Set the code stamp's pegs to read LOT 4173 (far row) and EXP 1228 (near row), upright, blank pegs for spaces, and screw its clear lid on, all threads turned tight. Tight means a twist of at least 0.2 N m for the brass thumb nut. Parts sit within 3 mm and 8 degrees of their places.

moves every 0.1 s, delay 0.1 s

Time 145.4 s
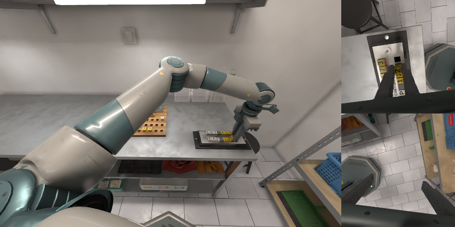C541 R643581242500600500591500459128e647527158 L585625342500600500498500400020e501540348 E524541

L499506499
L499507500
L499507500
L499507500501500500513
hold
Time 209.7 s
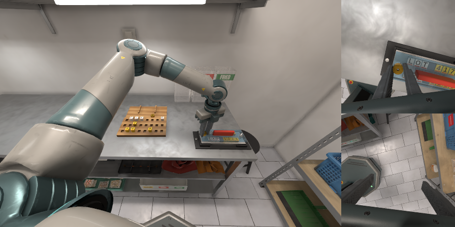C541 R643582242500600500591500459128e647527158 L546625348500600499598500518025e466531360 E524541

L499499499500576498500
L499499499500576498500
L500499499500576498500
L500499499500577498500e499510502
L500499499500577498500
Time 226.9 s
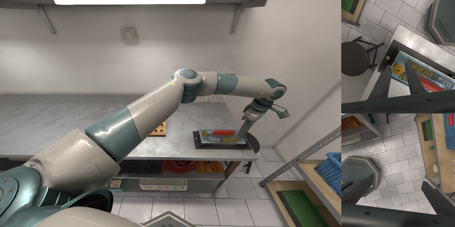C541 R643581242500600500591500459128e647527158 L597624347499600499425499433036e513548341 E524541

L498499500501426500500
L499499499501426500500
L499498499501426499500
L499499499500426499500
L498499500500426499500e502492498
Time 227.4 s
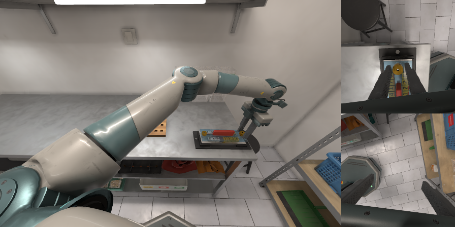C541 R643581242500600500591500459128e647527158 L597623347500600500520500402036e513546341 E524541

L499499500500426500500
L499498499500426500500
L499498499500426500500
L498499499500426500500
L498499500500426500500
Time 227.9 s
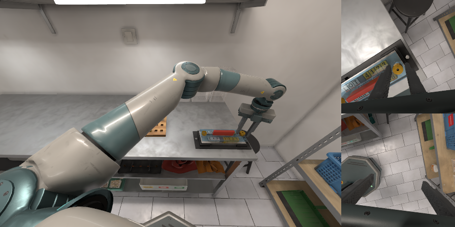C541 R643581242500600500591500459128e647527158 L597623347500600500597500478036e513542340 E524541

L498498500500425500500
L499498500500424500500
L499498499500423500500
L499499499500424500500
L499499499500433500500
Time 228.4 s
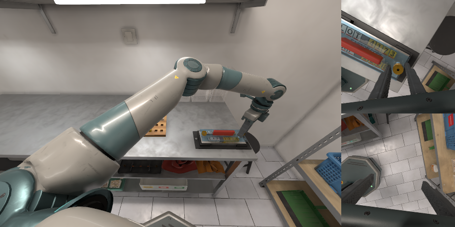C541 R643581242500600500591500459128e647527158 L597623347500600500574500567036e513539339 E524541

L498499499500446500464
L498499499500465500500
hold
hold
hold
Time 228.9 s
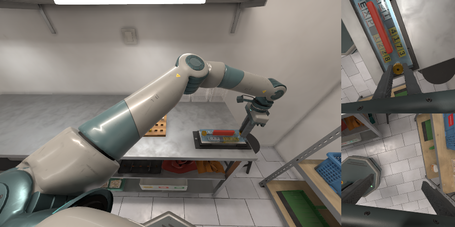C541 R643581242500600500591500459128e647527158 L597623347500600500524500597026e514536338 E524541

hold
hold
L498499499500517500500
L498499499500535500500
L498499499500555500500
L498499500500567500500
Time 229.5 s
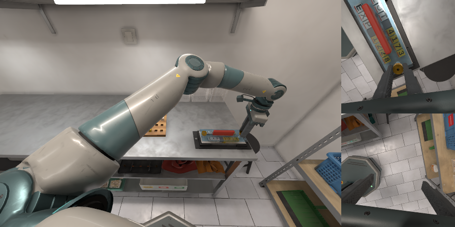C541 R643581242500600500591500459128e647527158 L597623347500600500544500590026e514538339 E524541

L498499500500573500500
L498499500500576500500
L498499500500576500500
L498499500500575500500
L499499500500575500500
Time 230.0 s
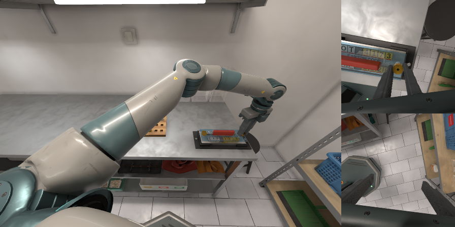C541 R643581242500600500591500459128e647527158 L597623347500600500600500509026e513542340 E524541

L499499500500574500500
L499499500500574500500
L499499499500574499500
L499499499500574499500
L499499499500574500500
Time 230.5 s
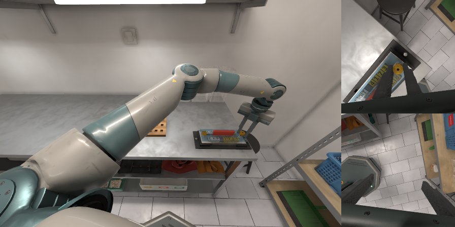C541 R643581242500600500591500459128e647527158 L597623347500600500558500419026e512545341 E524541

L499499499500574500500
L499499499500574500500
L499499499500574500500
L499499499500574500500
L499499499499574500500
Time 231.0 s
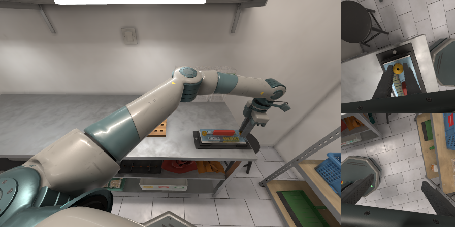C541 R643581242500600500591500459128e647527158 L597623348500600500469500405026e512547341 E524541

L499499498499574500500
L499499498500575500500
L499499498500575500500
L499499499500574500500
L499499499500574500500
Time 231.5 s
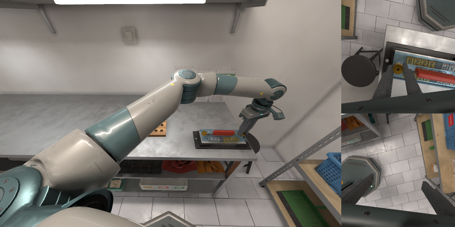C541 R643581242500600500591500459128e647527158 L597623347500600500401500489026e512549341 E524541

L498499499500574500500
L498499499500574500500
L498499499500573500500
L498499499500564501500
L498499499500553501510
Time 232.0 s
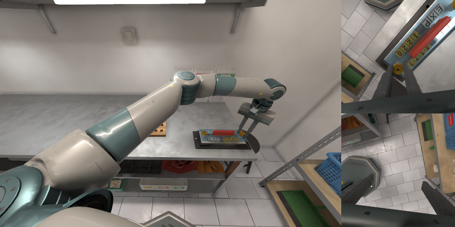C541 R643581242500600500591500459128e647527158 L597623347500600500440500580026e512551342 E524541

L498499499500534500500
L498499499500518500500
hold
L499499500500499500500
L499499500500484500500e504497497
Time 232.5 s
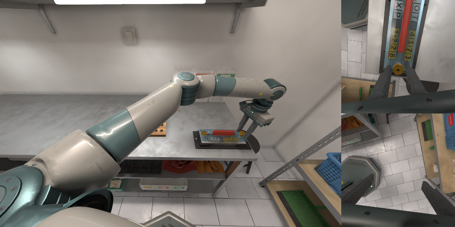C541 R643581242500600500591500459128e647527158 L597623347500600500474500597036e512551342 E524541

L499499500500466500500
L499499500500448500500
L498499499500436500500
L498498499500430500500
L499498499500427500500
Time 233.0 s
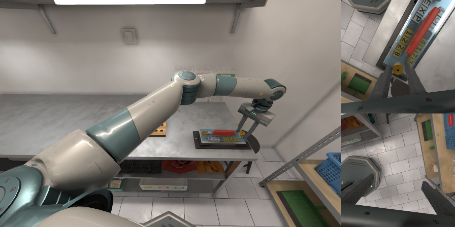C541 R643581242500600500591500459128e647527158 L597624347499600500432500573036e512550342 E524541

L499499500500426500500
L499499499500426500500
L498499499500426500500
L498499499500426500500
L498499500500426500500
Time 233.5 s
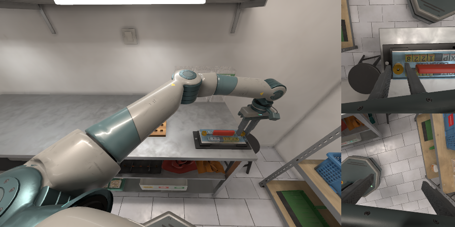C541 R643581242500600500591500459128e647527158 L597624347499600500405499469036e512548341 E524541

L499499500500426500500
L499499499500426500500
L499499499501426500500
L499498499501426500500
L499498500501426500500e502493497
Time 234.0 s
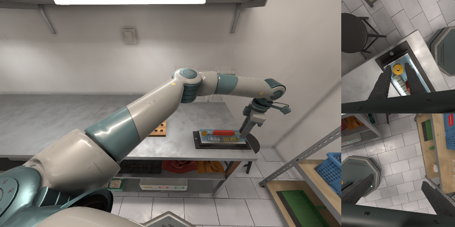C541 R643581242500600500591500459128e647527158 L597624347499600499478499402036e513547341 E524541

L499498500500426499500
L498499499500426499500
L498499499500426500500
L498499499500426500500
L499499499500426500500
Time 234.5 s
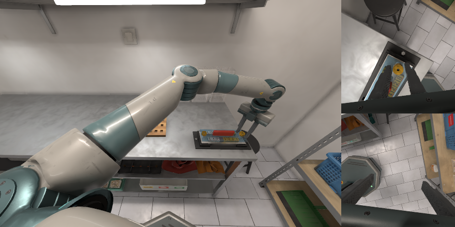C541 R643582242500600500591500459128e647527158 L597624347500600500566500425036e512545341 E524541

L499499500500426500500
L499499500500426500500
L498499500500425500500e505492495
L498498500500424500500
L498498499500423500500
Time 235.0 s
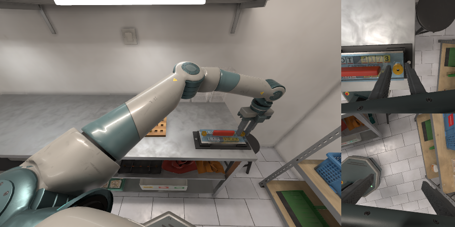C541 R643582242500600500591500459128e647527158 L597624347500600500596500530036e513541340 E524541

L499498499500424500500
L499499499500433500500
L499499499500446500464
L499499499500465500500
hold
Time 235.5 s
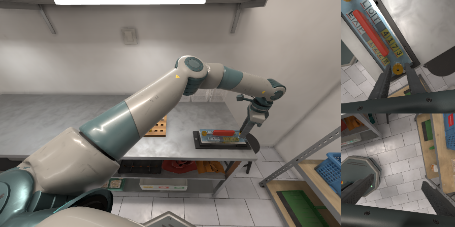C541 R643581242500600500591500459128e647527158 L597624347500600500533500595026e514537339 E524541

hold
hold
hold
hold
L498499499500517500500
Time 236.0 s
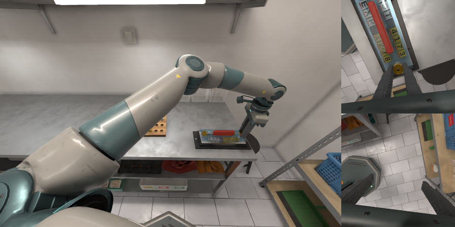C541 R643581242500600500591500459128e647527158 L597624347500600500523500597025e514537338 E524541

L498499499500535500500
L498499499500554500500
L498499499500566500500
L498499499500572500500
L498499499500574500500
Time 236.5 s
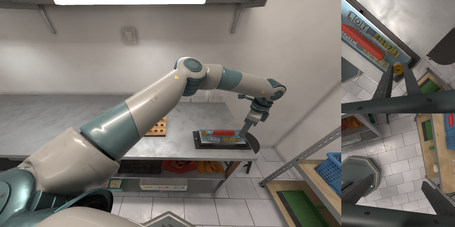C541 R643581242500600500591500459128e647527158 L597624347500600500581500559025e513540340 E524541

L498499499500574500500
L499499499500574500500
L499499499500574500500
L499499499500574500500
L499499500500574500500
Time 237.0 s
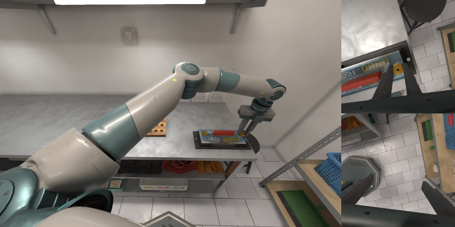C541 R643581242500600500591500459128e647527158 L597624347500600500592500460025e513543341 E524541

L498499500500574500500
L498499500500574500500
L498499499500574500500
L499499499500575500500
L499499499500575500500
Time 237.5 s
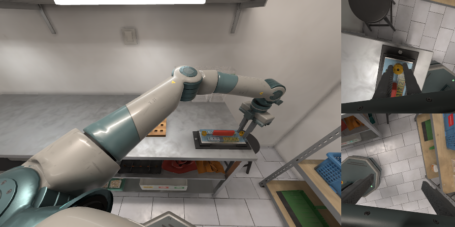C541 R643581242500600500591500459128e647527158 L597624347500600500512500401025e512546341 E524541

L499499499500574500500
L499499499500574500500
L498499499500574500500
L498499499500574500500
L498499499500574500500
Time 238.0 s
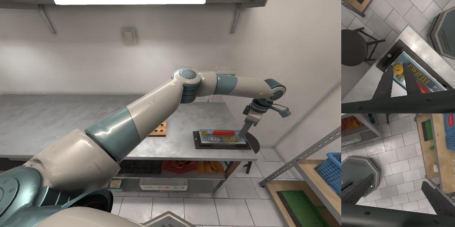C541 R643581242500600500591500459128e647527158 L597624347500600500420500440025e512549341 E524541

L498499499500574500500
L498499499500574500500
L498500499500574500500
L498500499500574500500
L498500499500574500500
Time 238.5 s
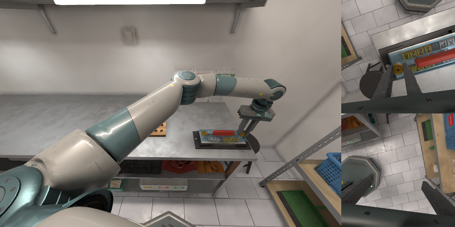C541 R643581242500600500591500459128e647527158 L597624347500600500408500538025e512550342 E524541

L498500500500573500500
L498500500500566500500
L498499500500555500511
L498499500500536500500
L499499499500519500500
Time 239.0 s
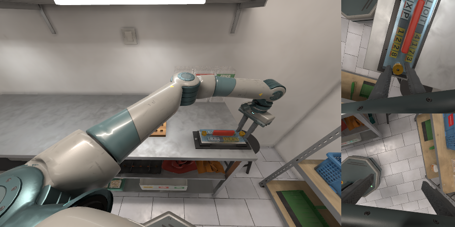C541 R643581242500600500591500459128e647527158 L597624348500600500468500595036e512551342 E524541

L499499499
L499499499500501500500
L499499499500485500500
L499499499500468500500
L499499499500449500500
